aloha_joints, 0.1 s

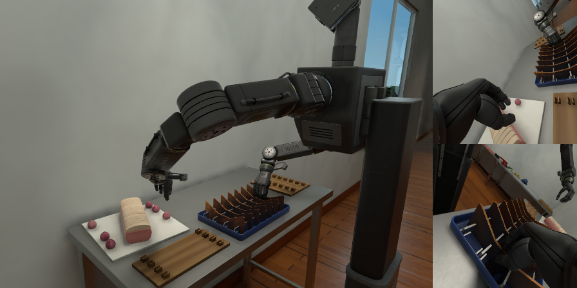R joints 27 39 -55 85 86 -66 -82, 389 -137 44, -5 3 -100, -27 96 4, 6, tips 13 30 105, 18 51 105, 4 48 105, -11 43 101, -23 46 91. L joints 62 88 -97 101 153 -23 -89, 433 371 194, 18 -18 -97, -69 68 -26, 16, tips 13 -25 105, 18 -54 105, 4 -54 105, -11 -54 102, -24 -55 92. Torso joints 921. Base. Camera -287 907 572, 67 -71 -23, -73 -69 2
[1.074, 1.532, -1.688, 1.765, 2.672, -0.406, -1.558, 0.20, 0.013, -0.025, 0.105, 0.018, -0.054, 0.105, 0.004, -0.054, 0.105, -0.011, -0.054, 0.102, -0.024, -0.055, 0.092, 0.471, 0.675, -0.964, 1.484, 1.506, -1.157, -1.425, 0.08, 0.013, 0.030, 0.105, 0.018, 0.051, 0.105, 0.004, 0.048, 0.105, -0.011, 0.043, 0.101, -0.023, 0.046, 0.091, 0.921, 0.000, 0.000, 0.000]

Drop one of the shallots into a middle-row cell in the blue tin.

[1.074, 1.532, -1.688, 1.766, 2.672, -0.406, -1.558, 0.20, 0.013, -0.025, 0.105, 0.018, -0.053, 0.105, 0.004, -0.053, 0.105, -0.011, -0.054, 0.102, -0.024, -0.055, 0.092, 0.471, 0.676, -0.964, 1.485, 1.506, -1.157, -1.425, 0.19, 0.013, 0.025, 0.105, 0.018, 0.055, 0.105, 0.004, 0.053, 0.105, -0.011, 0.053, 0.101, -0.023, 0.054, 0.091, 0.921, 0.000, 0.000, 0.000]
